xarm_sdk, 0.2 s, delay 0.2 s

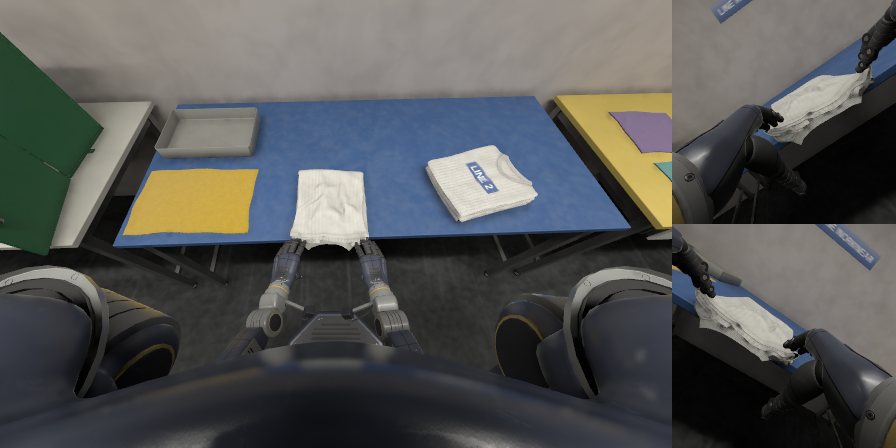R 336 -79 29, 53 16 -83, 83 8 55, 96, tips 15 -12 123, 21 101 126, 4 105 125, -13 106 122, -28 104 102. L 340 117 26, 53 -17 -83, -83 9 -55, 96, tips 15 12 123, 21 -105 124, 4 -106 125, -13 -106 122, -28 -104 103. Base. Head 0 62. Camera 94 1 741, 47 0 -88, 0 -100 0
right.set_servo_cartesian([335.5, -78.9, 28.9, 146.5, -5.3, 98.9])
right.set_gripper_position(850)
right.move_thumb(14.9, -11.9, 123.0)
right.move_index(21.3, 101.0, 125.7)
right.move_middle(3.7, 105.3, 125.4)
right.move_ring(-12.7, 105.9, 121.5)
right.move_little(-28.1, 103.9, 102.5)
left.set_servo_cartesian([339.7, 117.2, 26.2, -146.7, -5.6, -99.5])
left.set_gripper_position(850)
left.move_thumb(15.0, 11.7, 123.0)
left.move_index(21.3, -105.4, 124.1)
left.move_middle(4.2, -105.8, 125.4)
left.move_ring(-12.9, -106.4, 121.7)
left.move_little(-28.3, -103.9, 102.5)
base.move(0.0, 0.0, 0.0)
head.move(0.1, 62.0)

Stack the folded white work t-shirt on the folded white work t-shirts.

right.set_servo_cartesian([353.7, -78.2, 21.3, 133.9, -5.6, 98.6])
right.set_gripper_position(849)
right.move_thumb(14.8, -11.3, 123.2)
right.move_index(21.3, 104.1, 124.7)
right.move_middle(3.7, 104.9, 125.5)
right.move_ring(-12.7, 104.7, 121.5)
right.move_little(-28.1, 102.9, 102.5)
left.set_servo_cartesian([359.1, 116.8, 17.5, -133.6, -6.0, -99.4])
left.move_thumb(15.0, 10.3, 124.0)
left.move_index(21.3, -104.4, 125.1)
left.move_middle(4.2, -103.7, 125.4)
left.move_ring(-12.9, -104.2, 121.7)
left.move_little(-28.3, -102.9, 103.5)
head.move(0.1, 61.9)
